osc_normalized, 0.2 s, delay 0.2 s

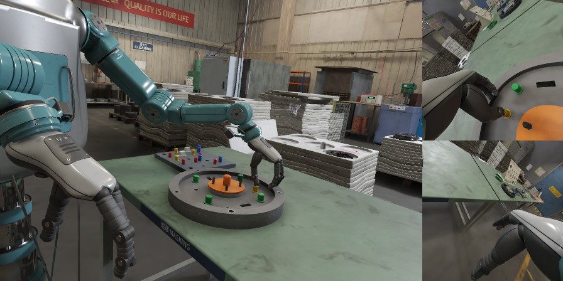R 471 -208 137, 0 0 -100, 100 0 0, 96, tips 15 -12 123, 21 106 124, 4 106 125. L 612 342 61, -1 0 -100, -100 5 1, 27, tips 15 -25 124, 24 -67 125, 7 -67 125. Base. Camera 694 -434 342, -31 93 -21, 94 34 9

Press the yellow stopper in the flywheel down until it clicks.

[0.000, 0.000, 0.000, 0.000, 0.000, 0.000, -1.00, 0.000, 0.000, 0.000, 0.000, 0.000, 0.000, 0.000, 0.000, 0.000, -0.002, -0.001, 0.112, 0.000, 0.000, 0.000, 0.54, -0.001, -0.006, 0.006, 0.000, 0.000, 0.000, 0.000, 0.000, 0.000, 0.000, 0.000, 0.000]
